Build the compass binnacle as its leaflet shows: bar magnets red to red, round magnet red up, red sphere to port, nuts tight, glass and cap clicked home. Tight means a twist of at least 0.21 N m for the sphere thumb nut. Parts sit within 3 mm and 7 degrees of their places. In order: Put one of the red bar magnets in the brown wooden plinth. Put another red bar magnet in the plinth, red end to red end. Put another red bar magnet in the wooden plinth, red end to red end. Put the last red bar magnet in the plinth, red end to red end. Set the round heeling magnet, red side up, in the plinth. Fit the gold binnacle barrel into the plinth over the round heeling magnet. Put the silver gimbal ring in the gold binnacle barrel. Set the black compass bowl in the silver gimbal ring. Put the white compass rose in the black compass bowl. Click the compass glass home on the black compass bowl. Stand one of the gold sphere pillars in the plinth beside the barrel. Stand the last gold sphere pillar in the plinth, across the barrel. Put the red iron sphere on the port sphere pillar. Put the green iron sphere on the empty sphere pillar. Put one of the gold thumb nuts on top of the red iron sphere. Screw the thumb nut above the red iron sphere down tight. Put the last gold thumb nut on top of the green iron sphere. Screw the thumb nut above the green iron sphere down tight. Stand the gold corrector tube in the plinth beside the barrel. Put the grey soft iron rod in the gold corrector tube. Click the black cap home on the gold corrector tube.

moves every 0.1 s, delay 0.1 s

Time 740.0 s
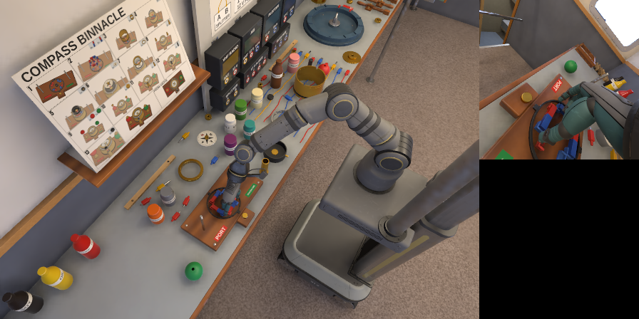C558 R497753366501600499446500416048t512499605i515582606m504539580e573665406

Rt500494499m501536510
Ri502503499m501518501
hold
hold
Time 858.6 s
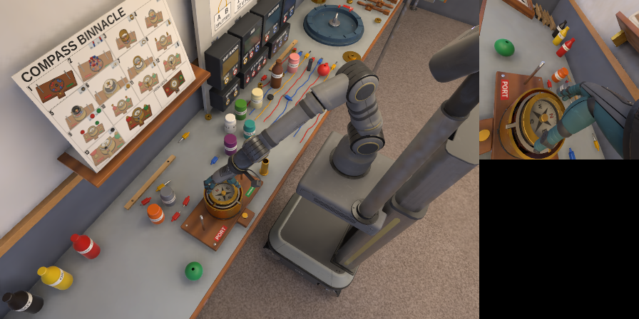C558 R490730371504600502401505488081t513491604i520587605m506588605e577644404

R500474538508508497500t500513500i500489500m500488500
R499483555511512495500t500511500i500488500m500488500
R498492566512514493500t500512500i500489500m500488500
R499501573513516492500t500506500i500495500m500493500
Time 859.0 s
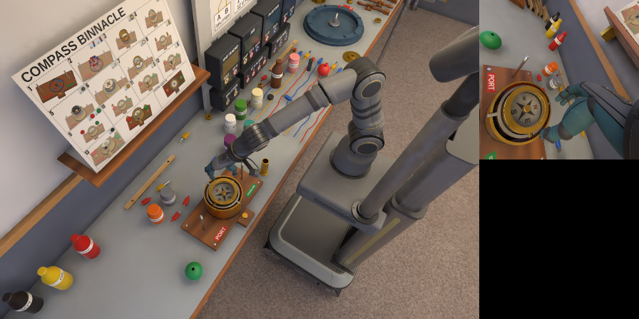C558 R490722381507599509400508496053t513506605i520571605m506573605e581642405

R500507576513517491500t500504500i500497500m500495500
R503510577513517492500t500503500m500497500
R508511577511517493500t500502500i500498500m500498500
R514510577509518494500t500511498i499493499m500494499
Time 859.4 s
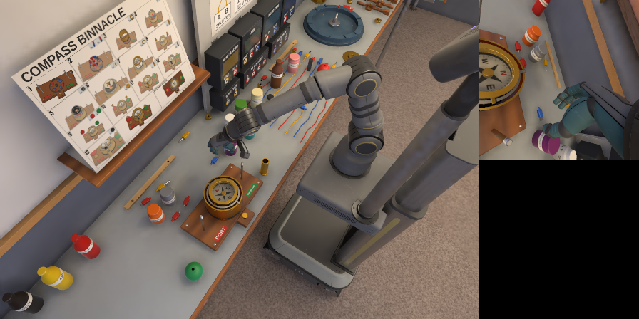C558 R490723405519596520403516516039t513513605i520564605m506565605e579643408

R520509575507518496500t500502500i500499500m500499500
R527509574506518498500i500501500
R532508571504517500500t500496501
R537507570503517501500
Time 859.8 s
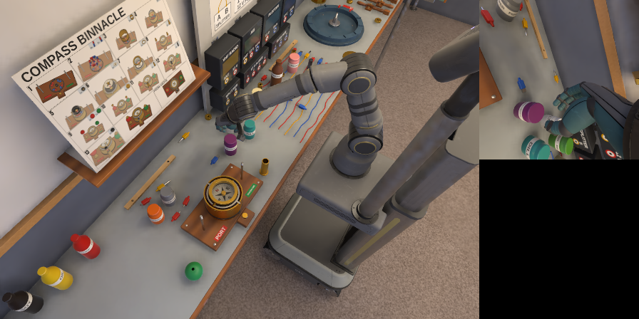C558 R496726430528593524409519536031t513518604i520561605m506562605e579643411

R540506568502517502500t500499500
R541506568502517503500
R542506567502517504500
R542507567502516504500
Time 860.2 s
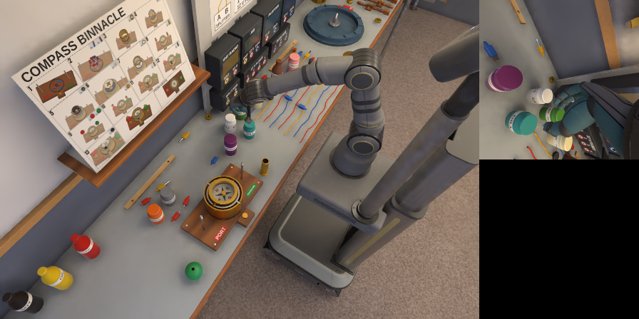C558 R508728452531593520417516553034t513516605i520563605m506563605e583642413

R542507567502516503500
R540509568503514503500
R537510569504512502500
R530514569505506501500
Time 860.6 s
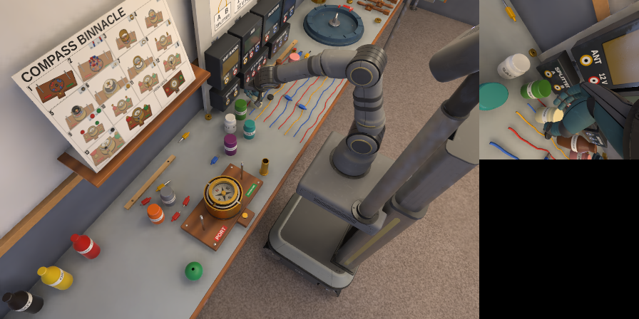C558 R521731474530594517427511568034t513516605i520563605m506563605e585642416

R522516567507500500500
R511520560509493499500
R502521552509488499500
R496520542509486499500
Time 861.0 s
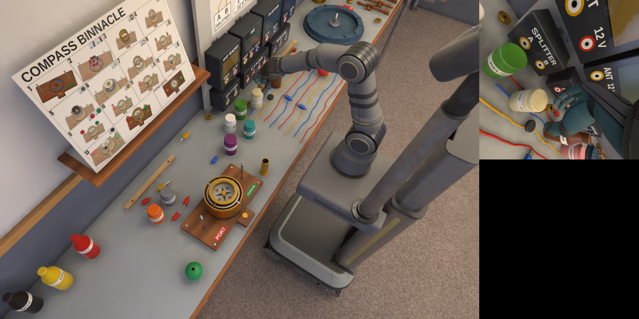C558 R529736496530593522429506570035t513516605i520563605m506563605e581645424

R493519534508486499500
R493517527507487499500
R493516522506488499500
R495511515
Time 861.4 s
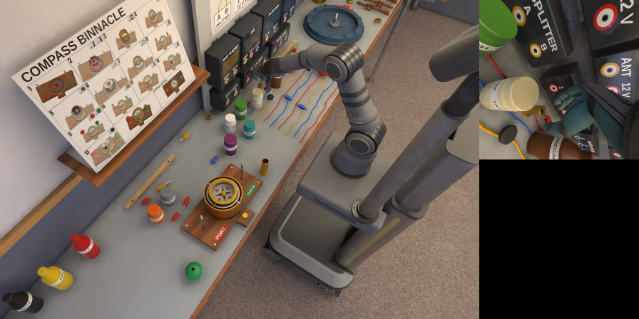C558 R528742508527590534420502560035t513516605i520563605m506563605e574650429

hold
hold
R499500501501499500500
hold
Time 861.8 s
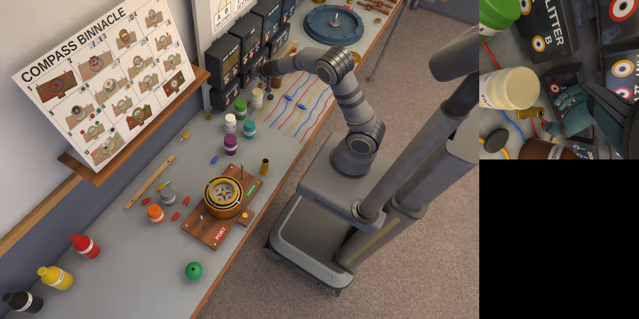C558 R526745512525589539416500554035t513516605i520563605m506563605e570653429

hold
hold
hold
R501506501
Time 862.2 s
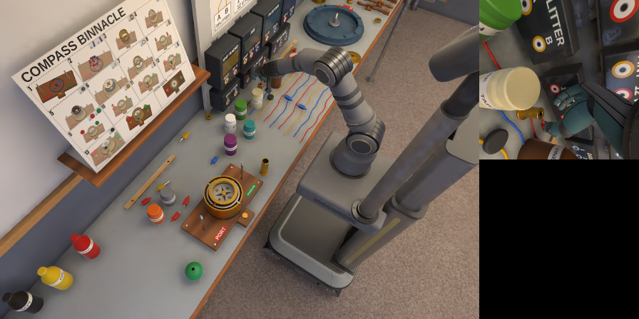C558 R526745512525588540416500554035t513516605i520563605m506563605e568653429

R501512500499501500500
R500518500
R500521500e471520488
R500520501e471522487
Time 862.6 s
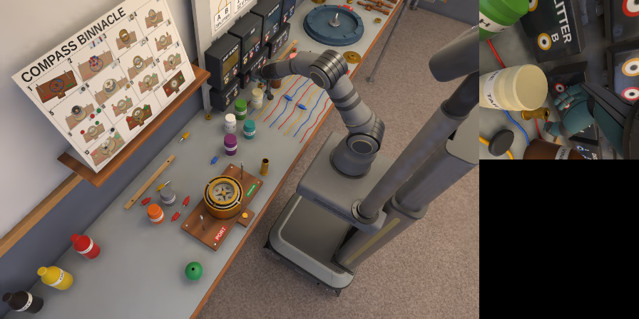C558 R526749512525589539416500554035t513516605i520563605m506563605e565656428

R500516500e476519488
R500510501501500500500e486512493
Re493506496
hold
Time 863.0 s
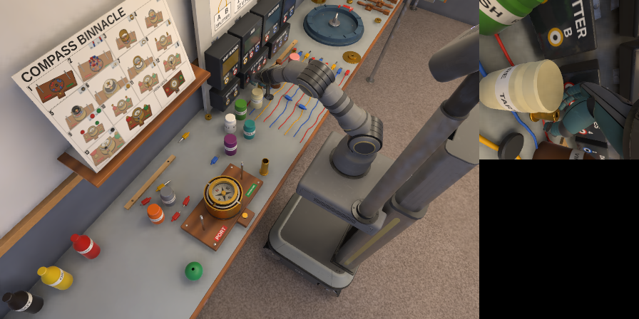C558 R526754512525588539416500554035t513516605i520563605m506563605e558662424

hold
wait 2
Rt500505500i500495500m500495500
hold
Rt500505500i500495500m500495500
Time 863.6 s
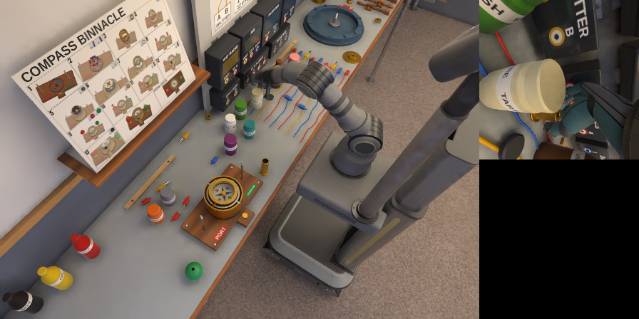C558 R526755512525588540416500554033t513516605i520562605m506562605e557662424

Rt500505500i500495500m500495500
Rt500504500i500495500m500495500
Rt500504500i500495500m500495500
Rt500499500i500495500m500495500
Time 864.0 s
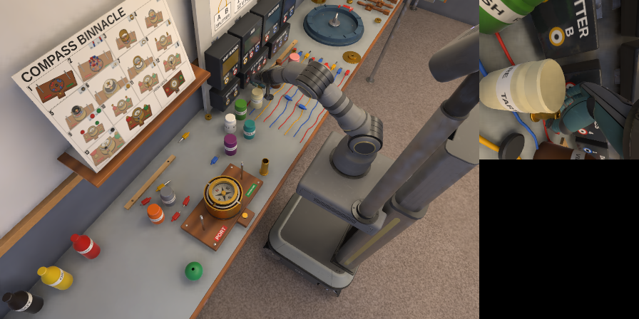C558 R526755512525588540416500554021t513522605i520555605m506555605e557662424

Ri500495500m500495500
Rt500505499i499498499m500498499
Rt501514496i499497498m499497498
Rt502522493i499495497m499495496
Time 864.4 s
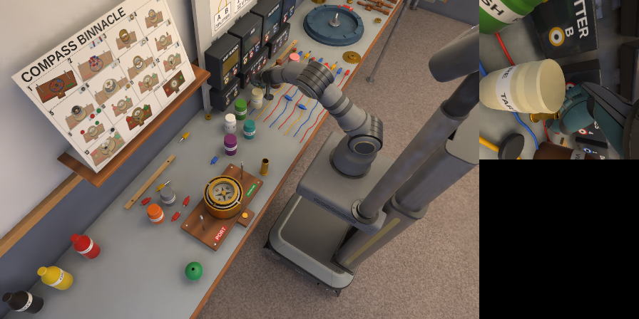C558 R526755512525588540416500554017t513521605i520551605m506551606e557662424

Ri499492497m499493496
R500494500
R500484499t501516495i498490497m500492497
R501472499
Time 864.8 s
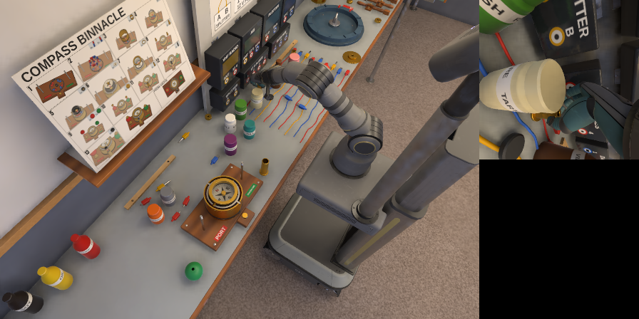C558 R526754512525588539416500554014t513526604i520553605m505552604e557662424

R500463498
R499455495502501501500
R497449490504501501500
R495450478508503502500e530474477
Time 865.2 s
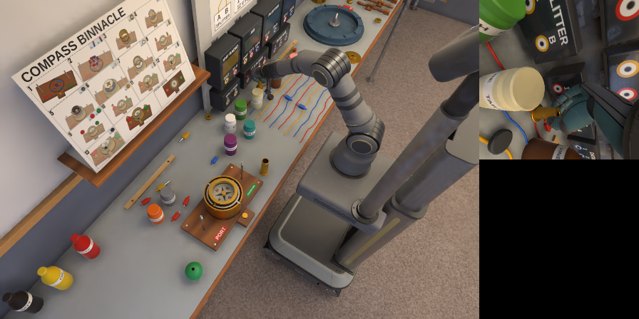C558 R526745511525588539416500555014t513526604i520553605m505552605e569653428

R493455464511505502500
R489465449516507503500
R486478436520509504500
R483487427521511504500
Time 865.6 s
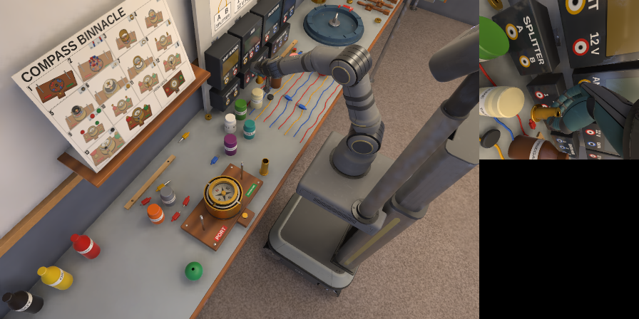C558 R524730502526584548419492558014t513526604i520553605m505552605e578645419

R482491423519512503500
R483491421514513501500
R485490421507515499500
R487488421501515498500
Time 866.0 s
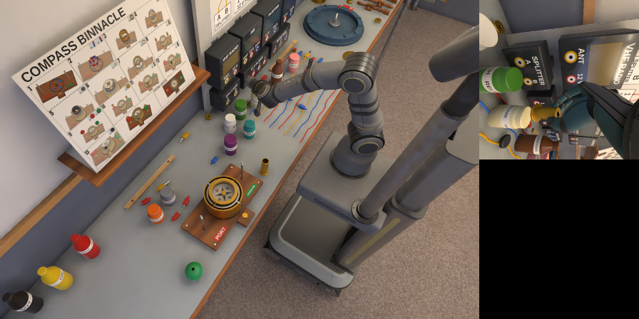C558 R519725478529574561427476564014t513526604i520553605m505552605e579643410

R488486421496515498500
R489485421493513498500
R489485422491509499500
R488485422489503499500
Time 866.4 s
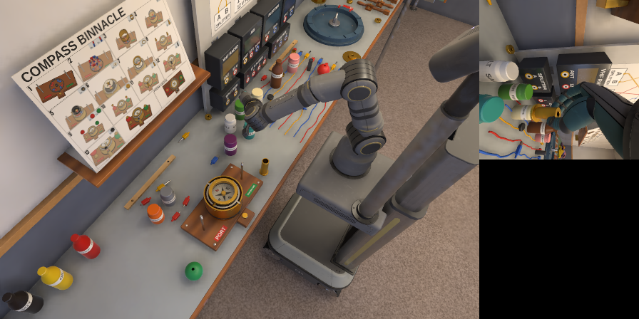C558 R515720453539574555438477575014t513526604i520553605m505552605e578644404

R488486422488496500500t500517494
R487487421487490500500
R487488421486484500500
R487491425486481500500
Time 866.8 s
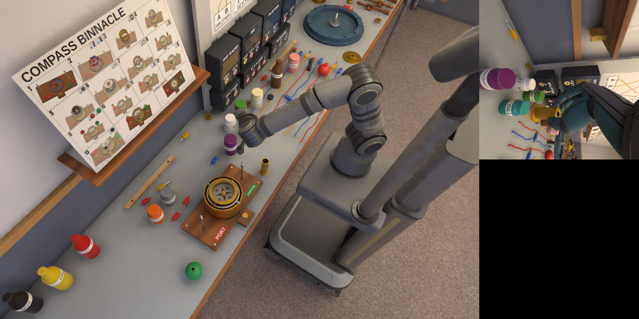C558 R511716428538580547437485576014t513526604i520553605m505552605e579643400

R488494430486479500500
R490500440488481500500
R492508452490484499500
R494511467493489499500
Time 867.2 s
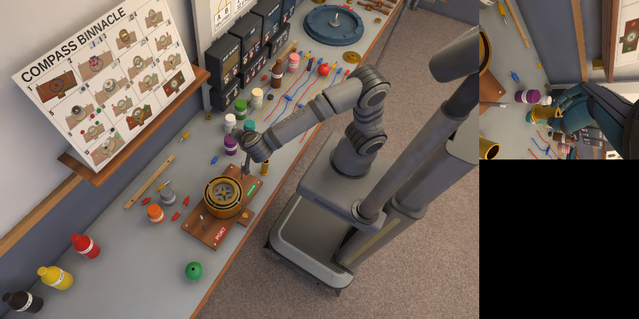C558 R507714404529586542422496562014t512526604i520553605m505552605e582642398

hold
R499504493
hold
hold
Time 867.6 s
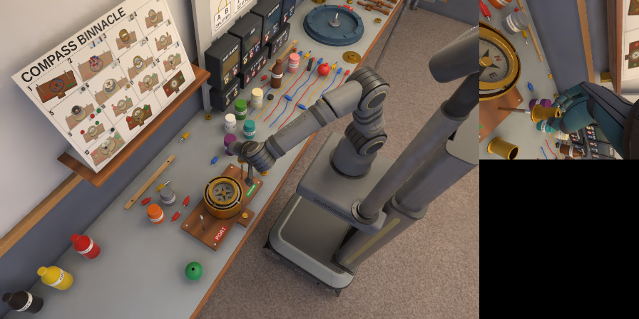C558 R505717396526588540416500555014t512526604i520553605m505552605e581643397

hold
hold
R501501502498500503500
R501503503497500505500
R501504503
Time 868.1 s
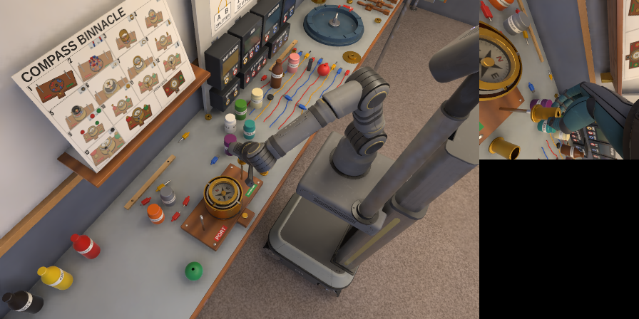C558 R505717395525589539416500554014t512526604i520553605m505552605e582643397

R501505502498500503500
R500505501
R500504501
R500504501
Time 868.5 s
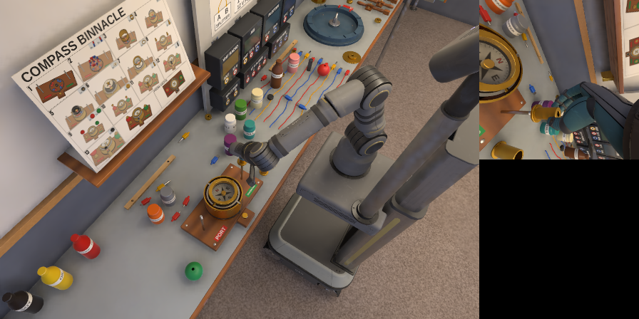C558 R505719396521591537416497554014t512526604i520553605m505552605e583642397

R501504501
R501504501
R500503501
R500502501
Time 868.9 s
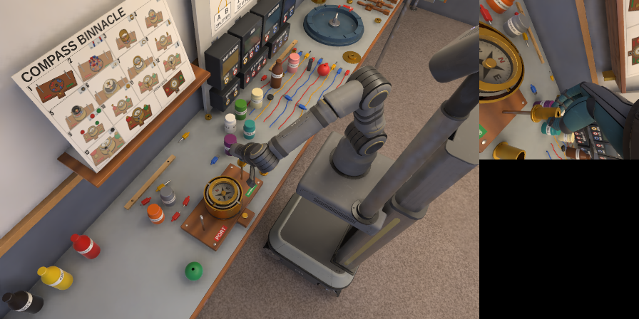C558 R506721396521591537416497554014t512526604i520553605m505552605e582642397

hold
hold
hold
R500511501
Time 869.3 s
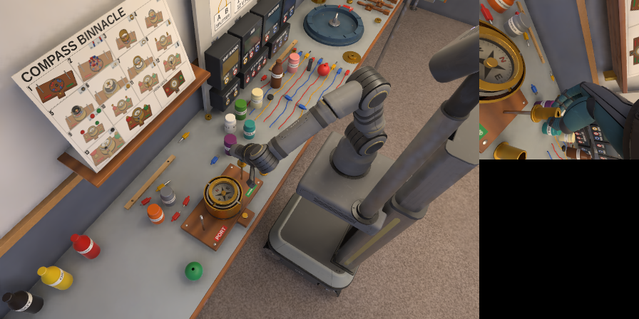C558 R506721396521591537416497554014t512526604i520553605m505552605e582643397

R500523501
R500539501
R500549501
R501553501
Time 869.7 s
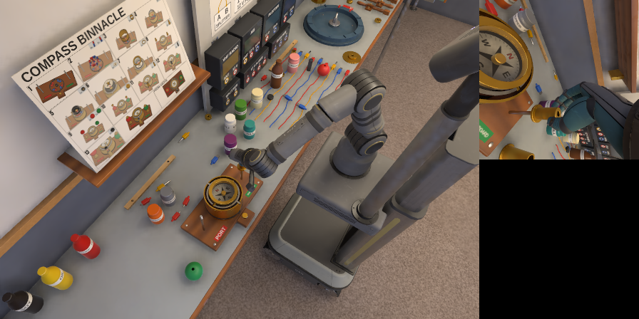C558 R505730395521591537416497555014t512526604i520553605m505552605e579644396

R501551501
R501543501
R500534501
R500521501
